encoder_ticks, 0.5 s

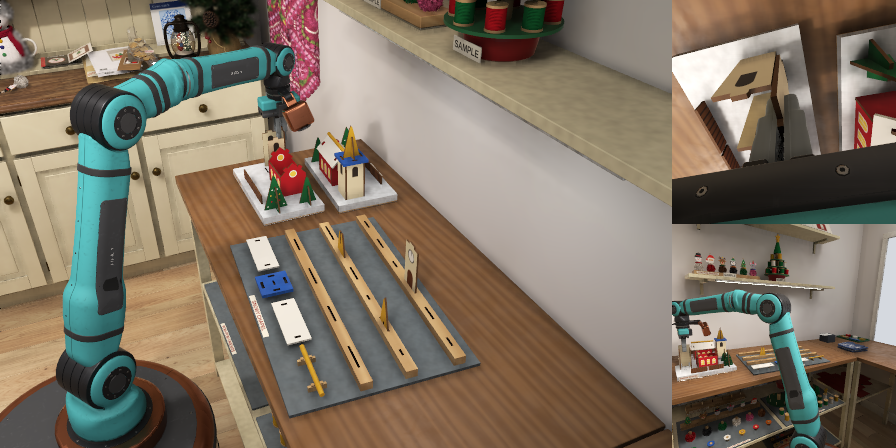R joints -18 13 85 0 81 124, 760 226 124, 0 -1 -100, 96 -27 0, 3. Base. Camera -140 -1181 893, 51 66 -54, 78 -62 -2
1843,2202,3015,2043,2975,3457,3,0,0,2048

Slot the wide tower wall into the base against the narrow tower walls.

1843,2202,3028,2043,2960,3457,0,0,0,2048
